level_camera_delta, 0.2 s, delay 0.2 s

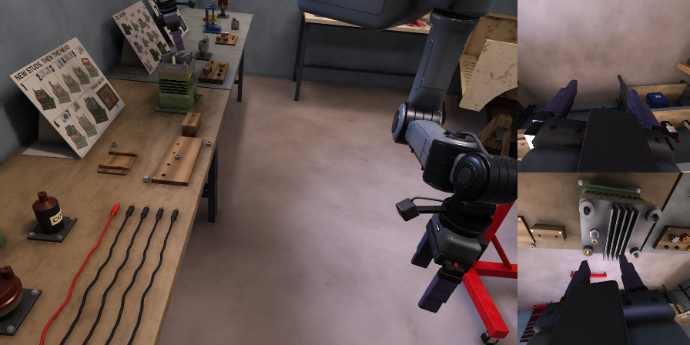R -272 411 1432, 26 96 8, -24 -1 97, 55. L 324 481 409, -11 99 -6, -26 -9 -96, 94. Base. Camera 673, 5 57 82, 100 -8 0

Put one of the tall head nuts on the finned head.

R540523423494433516481 L500500500 B500500500
